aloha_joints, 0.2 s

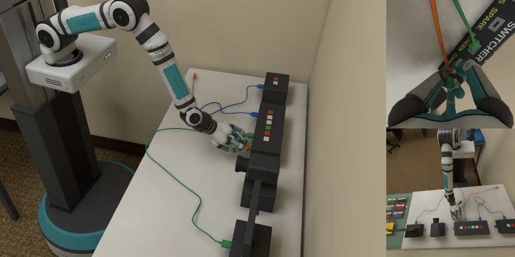R joints 3 61 93 -48 -29 50, 770 58 49, 69 33 -65, 71 -12 69, 40, tips 0 28 100, 12 2 146, 12 17 147, -20 28 147, -7 -1 145. Torso joints 757. Base. Camera 971 -944 1012, -28 70 -66, 93 37 0
[0.047, 1.072, 1.620, -0.843, -0.506, 0.873, 0.25, 0.000, 0.028, 0.100, 0.012, 0.002, 0.146, 0.012, 0.017, 0.147, -0.020, 0.028, 0.147, -0.007, -0.001, 0.145, 0.757, 0.000, 0.000, 0.000]

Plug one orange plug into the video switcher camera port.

[0.028, 1.087, 1.590, -0.720, -0.491, 0.753, 0.25, 0.000, 0.028, 0.100, 0.002, 0.007, 0.140, 0.012, 0.017, 0.147, -0.020, 0.027, 0.147, -0.001, 0.008, 0.140, 0.757, 0.000, 0.000, 0.000]
